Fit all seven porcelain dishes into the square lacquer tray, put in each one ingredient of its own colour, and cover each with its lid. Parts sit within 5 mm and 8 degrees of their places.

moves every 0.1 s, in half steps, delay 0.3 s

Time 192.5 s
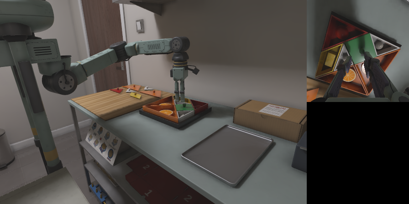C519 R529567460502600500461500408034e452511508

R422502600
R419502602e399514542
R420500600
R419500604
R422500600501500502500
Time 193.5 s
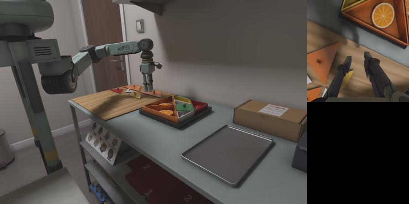C519 R489567512501600500461500408034e400515530

R433506583501498502500
R448512566
R470522541
R486530521
R496526507
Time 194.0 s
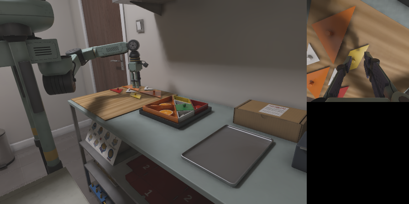C519 R469567537501600499461500408034e379518530

R500516500
R501506498
hold
hold
R500500500
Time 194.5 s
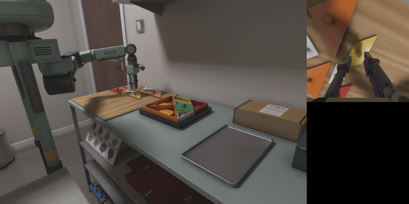C519 R464573543500600500462500408034e376521529

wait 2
R500504500
R499510498500502500500
R499520498
R500528500
R500534500
R500534500
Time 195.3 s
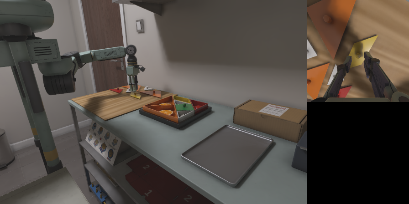C519 R464574542500600500461500408034e375522529

R500524500
R500514500
R500506500
hold
hold
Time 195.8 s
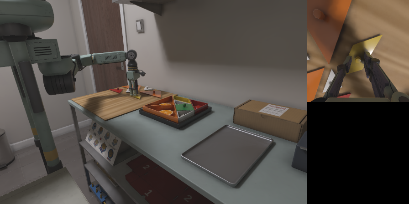C519 R464582542500600500461500408034e375525530

R500500500500500500466
hold
hold
hold
hold
hold
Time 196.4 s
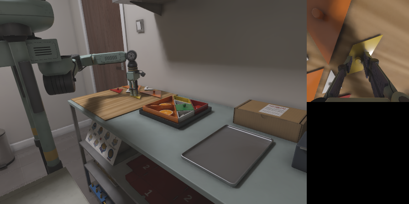C519 R464582542500600500461500408028e375526530

hold
hold
hold
hold
hold
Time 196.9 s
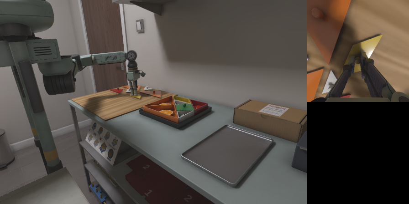C519 R464582542500600500461500408014e375526530

hold
R500492500
R500480500
R502456499
R508436494
R524426480e525472501
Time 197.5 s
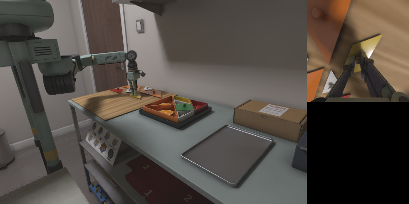C519 R464582542500600500461500408013e375525530

R545432465498500499500e547470503
R572452444496500499500e569474505
R591476430496498499500
R604492419496498499500
R605498417496500499500
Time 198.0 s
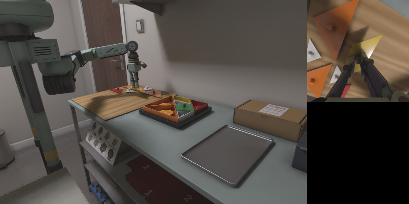C519 R469567538501600499461499408013e380519530

R605500415496500499500
R607500416495500496500
R606500418
R607500416497498497500
R607500416497498497500
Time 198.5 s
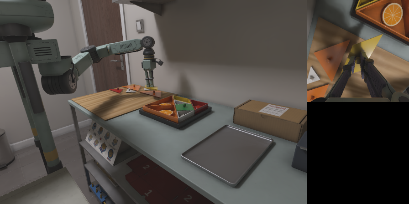C519 R496563518500600496462496408013e407515530

R603500421495500496500
R593504429
R575508442497500497500
R548516464
R526522482
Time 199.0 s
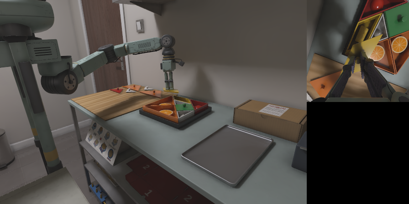C519 R524564496502600492462493408013e435515521

R509520496
R502514499
hold
hold
hold
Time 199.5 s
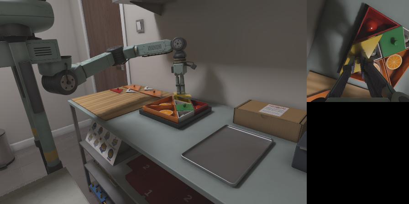C519 R535568487503599490462492408013e447517515

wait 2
R499502502
R499504502
R500508500
R500510500
R500512500498500499500
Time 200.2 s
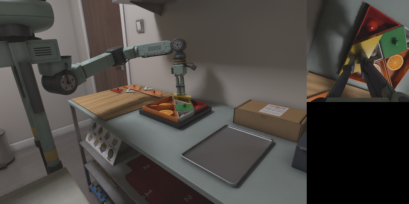C519 R535569487503599490462492408013e446518515

R499510502
R498506501
R497504503
R498502508
R497502510502498501500
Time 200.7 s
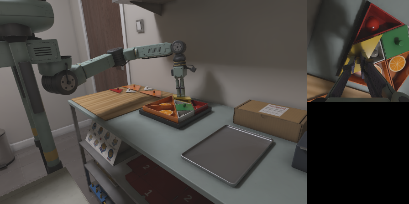C519 R535571487503599489462491408013e446519515

R499508504508500502500
R501512496513500506500
R502512494513500506500
R502508494508500502500
R501504496
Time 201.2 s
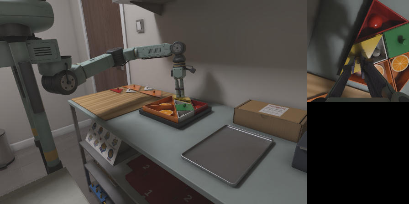C519 R535573488502600493462494408013e446519516

hold
hold
R500502500500500500513
hold
hold
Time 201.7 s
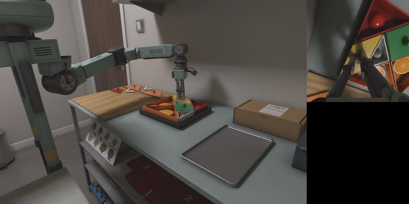C519 R535574487500600498462498407013e448518514

hold
hold
hold
hold
hold
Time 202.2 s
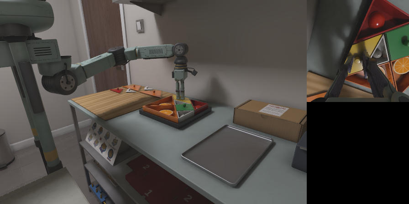C519 R535574487500600498462499407026e448518513

R500494500
R500484500500500500508
R499468504
R493460510
R480468534
R465484559
R449496585
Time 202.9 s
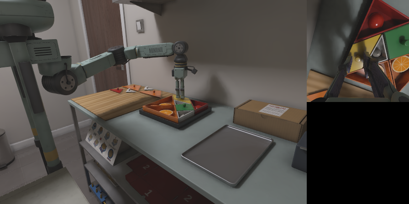C519 R535571487500600498462499407034e448516513

R441500600
R433500610502500501500
R432500614
R432500614
R433500612
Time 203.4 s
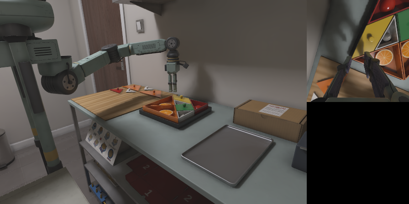C519 R525567504501600498462499407034e436515520

R433500612
R436500609
R444506594
R453512578
R470522548502500501500
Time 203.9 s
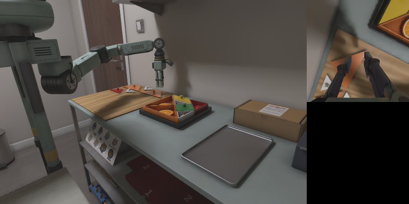C519 R507567534501600499462499407034e417516528

R488530521
R495528509
R499516502
hold
hold
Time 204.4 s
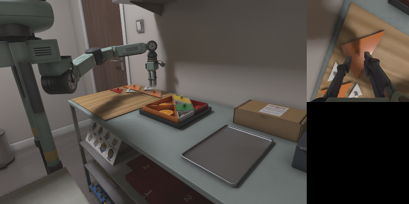C519 R497571551500600499462499407034e409519530

R500500500
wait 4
R500502500
hold
hold
hold
R500504500
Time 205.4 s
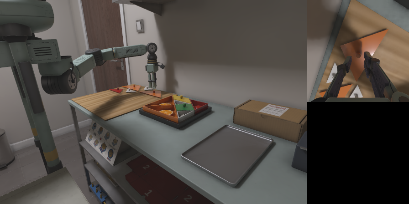C519 R496573551500600500462500407034e409519530

R501508498
R501520498
R500528500
R500534500
R500532500
R500524500
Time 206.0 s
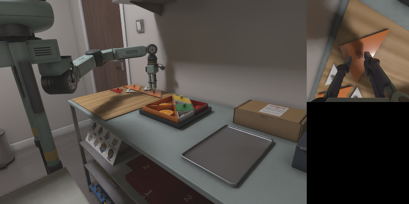C519 R497576551500600500462500407034e409520530

R500514500
hold
hold
R500500500500500500466
hold
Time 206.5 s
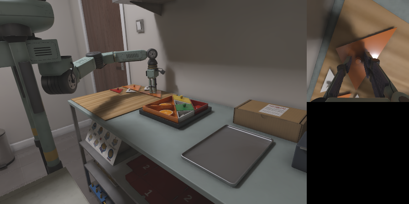C519 R497582551500600500462500407034e408524531

hold
hold
hold
hold
hold
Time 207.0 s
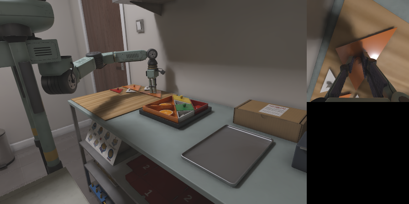C519 R497582551500600500462500407023e408524531

hold
hold
hold
hold
hold
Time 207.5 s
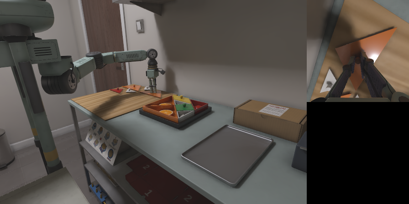C519 R497582551500600499462500407014e408524531

R500492500
R500480500
R501456498
R503436490500504500500
R506426471501518502500
R511430445501534502500e510472493
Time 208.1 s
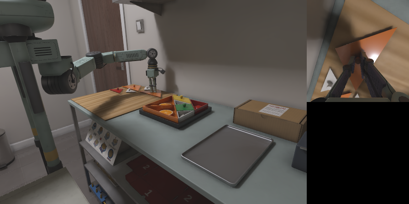C519 R497581551500600500462500407013e408523531

R518450414501552502500
R523474390501568504500
R525490374501576504500
R527496368499580504500
R526500370498580506500
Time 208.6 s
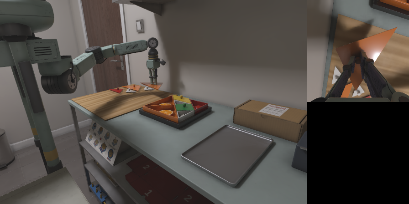C519 R499565540499600501442500418013e410516529

R527500368498582506500
R527500366498580506500
R525500374496576505500
R523504390496568505500
R519508410497556503500
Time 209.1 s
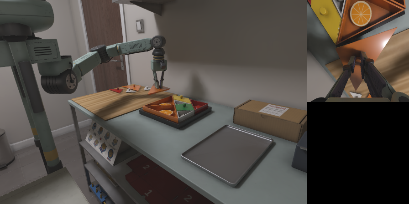C519 R505564510496600503405497470013e422515526

R512518443499536502500
R507526469499518502500
R501526488
R501516498
hold
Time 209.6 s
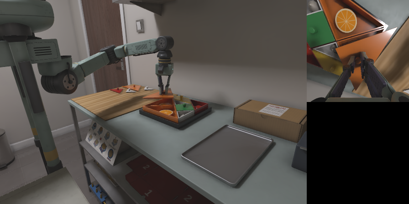C519 R511566480495600505406493532013e436516521

hold
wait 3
R500500500500502500500
R501504498
R501508498
R500510500
